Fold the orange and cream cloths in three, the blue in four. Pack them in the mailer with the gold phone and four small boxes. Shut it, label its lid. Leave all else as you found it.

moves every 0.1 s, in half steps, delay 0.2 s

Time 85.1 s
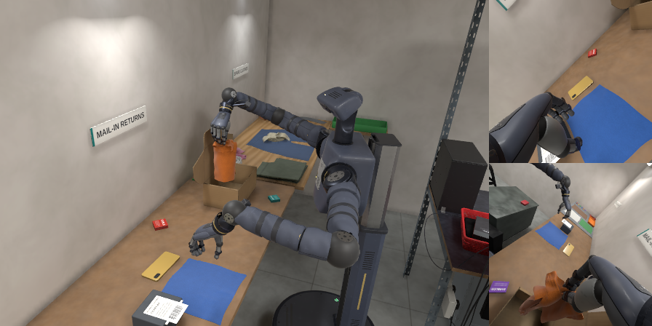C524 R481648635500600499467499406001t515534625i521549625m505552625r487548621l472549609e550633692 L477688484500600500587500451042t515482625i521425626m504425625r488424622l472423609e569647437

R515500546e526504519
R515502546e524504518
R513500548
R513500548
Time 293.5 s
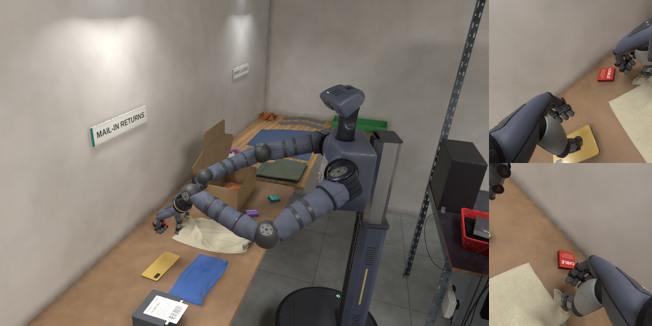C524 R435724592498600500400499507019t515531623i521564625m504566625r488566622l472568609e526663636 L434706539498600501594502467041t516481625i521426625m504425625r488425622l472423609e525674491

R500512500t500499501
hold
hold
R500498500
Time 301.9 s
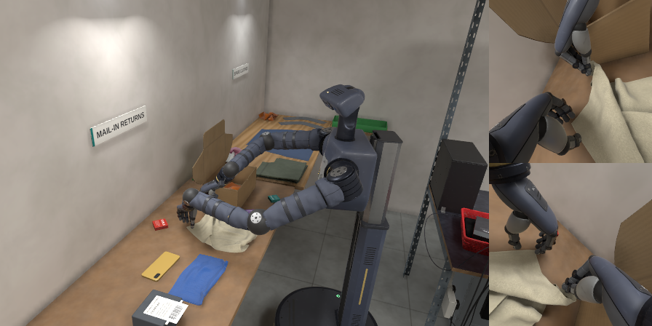C524 R463721612498600500402498519000t514549624i523549625m502549626r488546622l472549610e534661674 L447728584500600502535502407031t515476625i521431625m504430625r488430622l473428609e520681518

L504516506
L504514504
hold
hold
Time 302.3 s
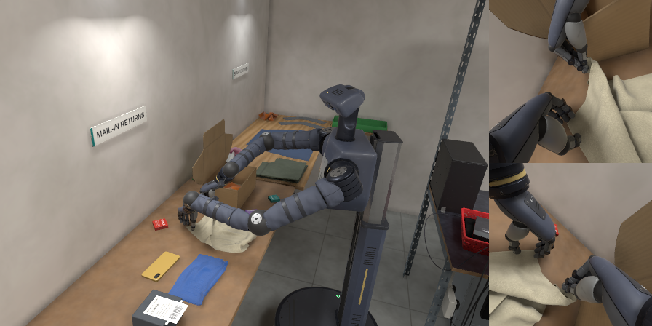C524 R463721612498600500402498519000t514549624i523549625m502549626r488546622l472549610e534661674 L448732585500600502536502407031t515476625i521431625m504431625r488430622l473428609e521682519

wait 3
L500502500
L500504500
L500506500
L500504500
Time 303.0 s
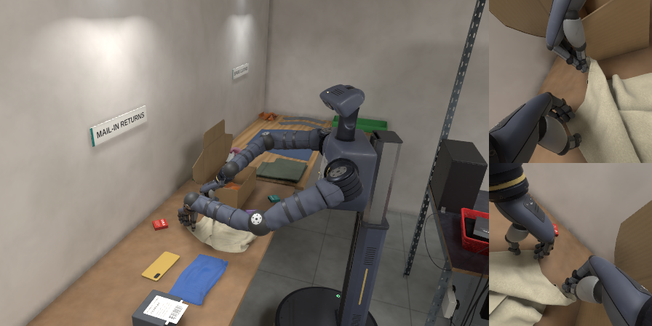C524 R463721612498600500402498519000t514549624i523549625m502549626r488546622l472549610e534661674 L448732585500600502536502407031t515476625i521431625m504431625r488430622l473428609e521682519

L500506500
hold
L500508500
hold
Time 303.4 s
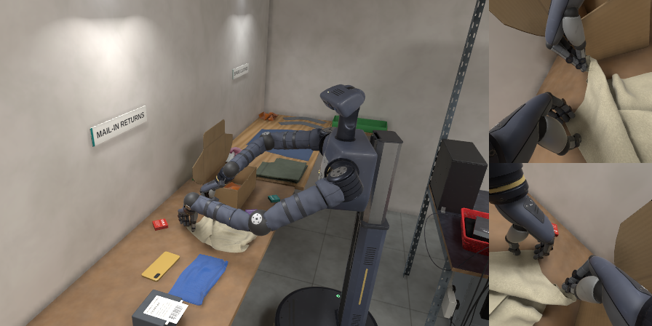C524 R463721612498600500402498519000t514549624i523549625m502549626r488546622l472549610e534661674 L448733585499600502536502407031t515476625i521431625m504431625r488430622l473428609e521682519

hold
Lt500494500i500504500m500505500r500505500l500505500
hold
Li500504500m500505500r500505500l500505500
Lt500494499i500504500m500505500r500505500l500505500
Lt500494499i500504500m500505500r500505500l500505500
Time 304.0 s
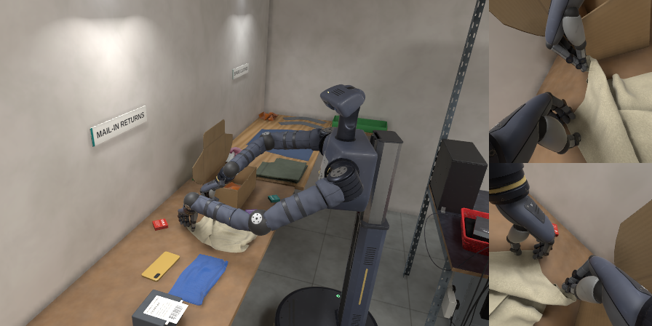C524 R464721612498600500402498519000t514549624i523549625m502549626r488546622l472549610e534661674 L448733585499600502536502407024t515473625i521434625m504435625r488434622l473433609e521682520

L500510500t500495500i500505500m500505500r500505500l500505500
Lt500496500i500505500m500505500r500505500l500505500
Lt500496500i500505500m500505500r500505500l500505500
Lt501495500i500505500m500505500r500505500l500505500
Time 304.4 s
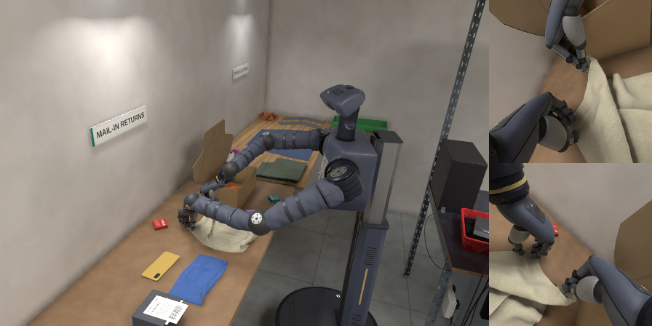C524 R464721612498600500402498519000t514549624i523549625m502549626r488546622l472549610e534661674 L448733585499600502536502407015t515469624i521439625m504440625r488440622l472438609e521682520

Lt501495500i500505500m500505500r500505500l500505500
Lt501494500i500506500m500505500r500505500l500505500
Lt500494500i500506500m500505500r500505500l500505500
L502512498t500494500i500507499m500505500r500505500l500505500
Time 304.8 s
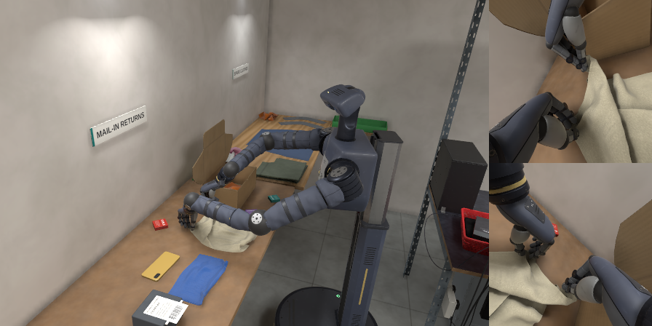C524 R464721612498600500402498519000t514549624i523549625m502549626r488546622l472549610e534661674 L448733585499600502536502407005t515465625i521444626m504447625r488447622l472445609e521682520

Lt500494500i500507499m500506500r500505500l500504500
Lt501492497m500503498
Lt502479492i499511496m501507496
Lt503468485i498515493m501510494
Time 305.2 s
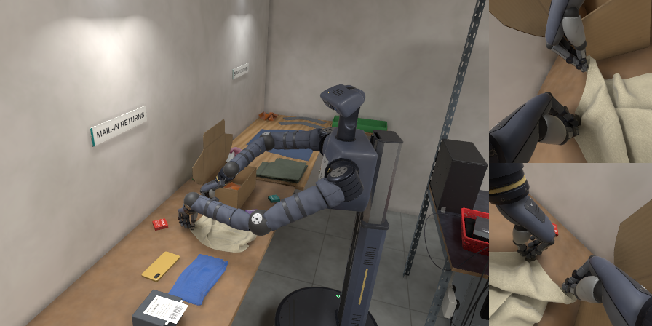C524 R464721612498600500402498519000t514549624i523549625m502549626r488546622l472549610e534661674 L448732585499600502536502407000t515462626i521451625m504450626r488453622l472450609e521682519

Lt503467484i498516492m501511495
hold
hold
hold
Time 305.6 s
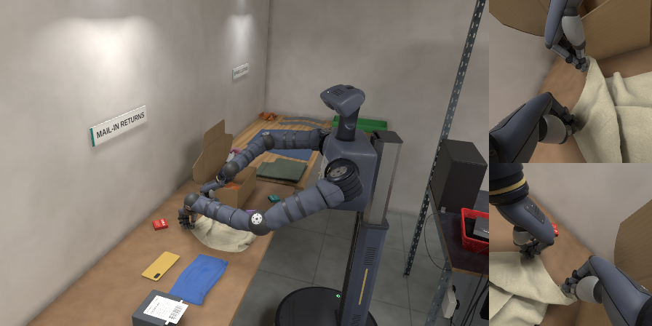C524 R464721612498600500402498519000t514549624i523549625m502549626r488546622l472549610e534661674 L448733585499600502536502407000t513455623i521450625m502453625r488453622l472451609e521682519

hold
hold
R500496498 L500500494
R502492496 L502492490
R502488494 L502484488
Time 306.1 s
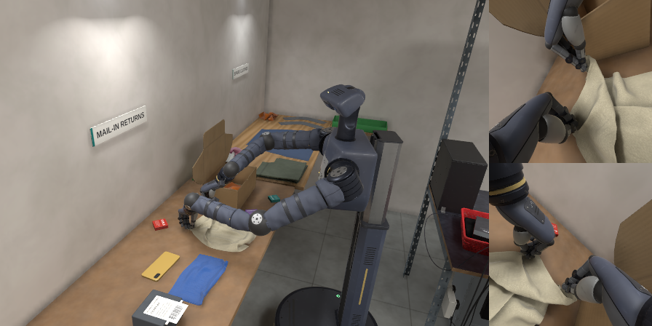C524 R464721612498600500402498519000t514549624i523549625m502549626r488546622l472549610e534661674 L448733585499600502536502407000t513454623i521450626m502453625r488453622l472451609e521682519

R504488494 L504478490
R506488496e496490498 L504476492
R506488496e496490498 L502478492
R504490496e498492500 L502478492
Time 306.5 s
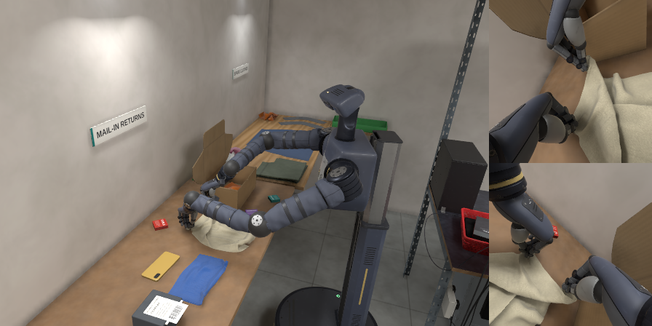C524 R464719611498600500402498519000t514549624i523549625m502549626r488546622l472549610e534660673 L448729583499600502536502407000t513454623i521450626m502453625r488453622l472451609e521682517

R504488494 L502476492
R506480494500504500500 L506472486500494500500
R508472494500508500500 L510464480500488500500
R510470492500510500500 L512462476500484500500
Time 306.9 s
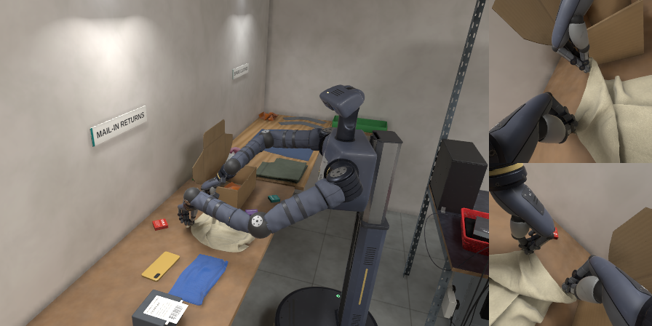C524 R465715610498600500402498521000t514549624i523549625m502549626r488546622l472549610e534658673 L449723581499600502537502407000t513454623i521450626m502453625r488453622l472451609e521681512

R510470492500510500500 L511462474500484498500
R510468492500512500500 L512462476500486498500
R510468494500512500500 L510462476500486500500
R510470494500510500500 L512462476500484500500
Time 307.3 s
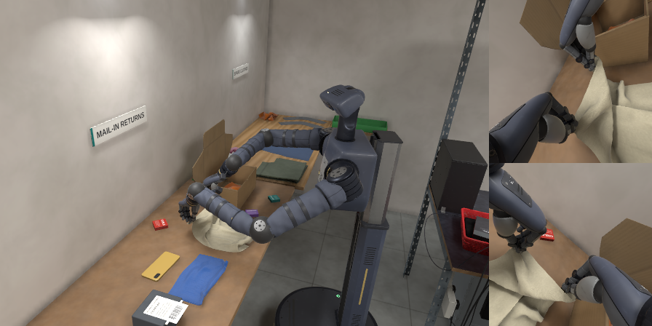C524 R467708608498600500404498528000t514549624i523549625m502549626r488546622l472549610e532655672 L451715575500600502548502412000t513454623i521450626m502453625r488453622l472451609e522680504

R510470492500510500500 L512462476500484500500
R510468492500510500500e492478488 L512462478500484500500
R510470492500510498500 L510462476498486500500
R510470494502510498500 L510460476498486498500
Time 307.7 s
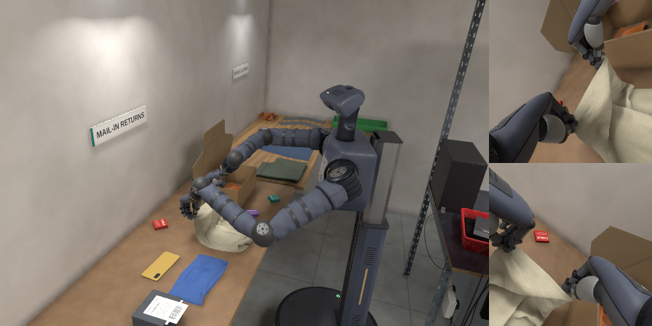C524 R469703607498600500406498535000t514549624i523549625m502549626r488546622l472549610e531653671 L453708571499600502557502418000t513454623i521450626m502453625r488453622l472451609e523680499

R510470494500510500500 L510460476500484498500
R510470492500510500500 L512462478500484500500
R510468492500510500500 L512462476500486500500
R510468492500510500500 L512462476500486500500
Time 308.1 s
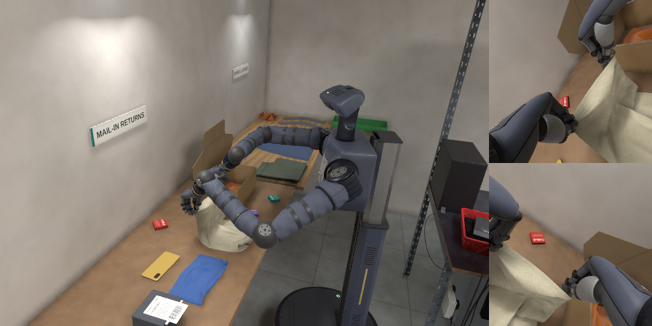C524 R471696606499600501409498542000t514549624i523549625m502549626r488546622l472549610e530649668 L455699565499600501566501425000t513454623i521450626m502453625r488453622l472451609e524677494

R510470494500510500500 L512462476500484500500
R510470494500510500500 L512462478500484500500e502480480
R510472494500510500500 L510464478500486498500
R506482496 L506478486
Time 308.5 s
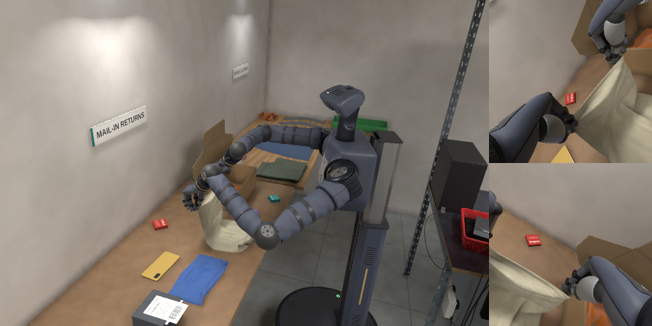C524 R473689604498600501413498549000t514549624i523549625m502549626r488546622l472549610e529647666 L458691560499600501574502433000t513454623i521450626m502453625r488453622l472451609e525675490

L502492494500498500500
hold
hold
hold
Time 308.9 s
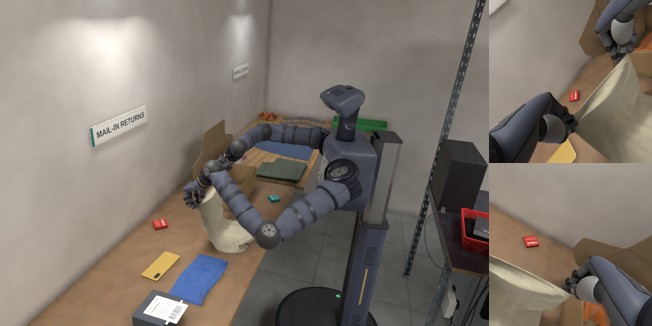C524 R474686603499600501415498552000t514549624i523549625m502549626r488546622l472549610e528645664 L459687558499600501577501437000t513454623i521450626m502453625r488453622l472451609e526672487

hold
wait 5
R510478496502494506500 L508478496502496504500
R518456492504488510500 L516456490504494510500
R524446490506484512500e504464510 L522444486506492512500
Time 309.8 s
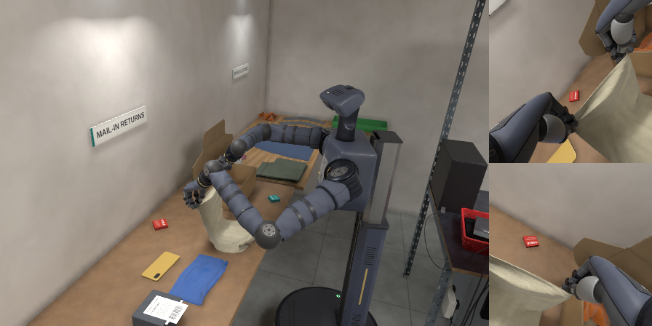C524 R474686603498600501414498552000t514549624i523549625m502549626r488546622l472549610e528644665 L459687558499600501577502437000t513454623i521450626m502453625r488453622l472451609e526672486

R524448488506484512500 L522446486508492510500
R522450490504484512500 L520446488508492510500
R520450490504484512500 L518448488508492510500
R520448490504484512500 L518448490506492510500
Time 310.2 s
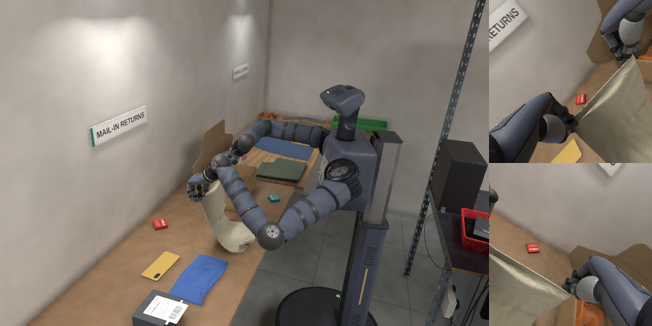C524 R478676601490599504410489543000t514549624i523549625m502549626r488546622l472549610e529639666 L463677555492599506580510441000t513454623i521450626m502453625r488453622l472451609e528670482

R522448490506484512500 L520448488506492512500
R522450492506484512500 L520448488506494512500
R522450492504486512500 L520448486508494510500
R522452492504488510500e508466506 L520452490506494510500
